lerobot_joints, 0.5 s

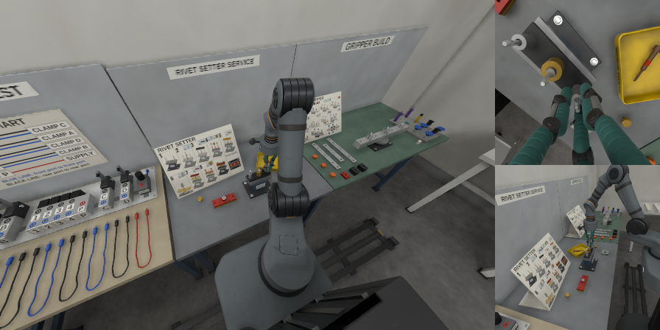R joints 30 -10 24 121 -11 40 59, 490 -185 151, 0 -1 -100, 100 1 0, 16. Torso joints 791. Camera 12 138 823, 60 -26 -75, -40 -92 0
{"j1.pos": 29.6, "j2.pos": -9.6, "j3.pos": 24.0, "j4.pos": 121.1, "j5.pos": -10.9, "j6.pos": 40.3, "j7.pos": 59.5, "grip.pos": 12, "t1.pos": 791.4}

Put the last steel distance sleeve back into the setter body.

{"j1.pos": 29.5, "j2.pos": -9.5, "j3.pos": 24.7, "j4.pos": 121.4, "j5.pos": -10.4, "j6.pos": 38.9, "j7.pos": 59.8, "grip.pos": 6, "t1.pos": 791.3}
